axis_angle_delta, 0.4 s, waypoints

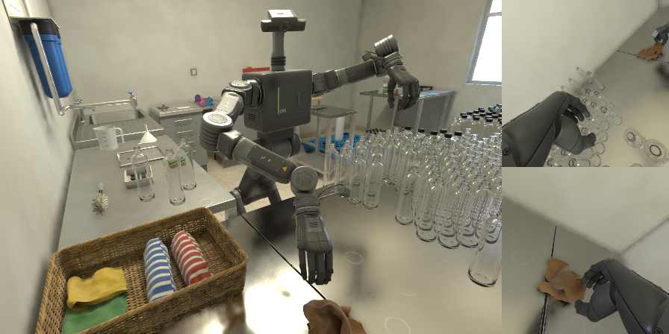R 621 -402 121, 12 -7 -99, 84 -53 14, 32, tips 15 23 124, 21 70 125, 4 70 126, -12 71 122, -27 73 109. L 441 181 423, 0 0 -100, -96 27 0, 31, tips 15 -24 124, 21 -70 125, 4 -70 125, -13 -71 122, -28 -73 109. Base. Camera 946 -805 604, -77 51 -38, 57 82 -4

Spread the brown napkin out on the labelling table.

right position: 4.4 3.7 -5.5; rotation: 0.20 0.46 0.87 5.9; gripper: 3.2; thumb: 0.0 0.0 0.0; index: 0.0 0.0 0.0; middle: 0.0 0.0 0.0; ring: 0.0 0.0 0.0; little: 0.0 -0.1 0.0
left position: 0.0 0.0 0.0; rotation: 0.28 -0.95 -0.12 0.1; gripper: 3.1; thumb: 0.0 -0.1 0.0; index: 0.0 0.1 0.0; middle: 0.0 0.0 0.0; ring: 0.0 0.0 0.0; little: 0.0 -0.1 0.0
base: 0.0 0.0 0.0
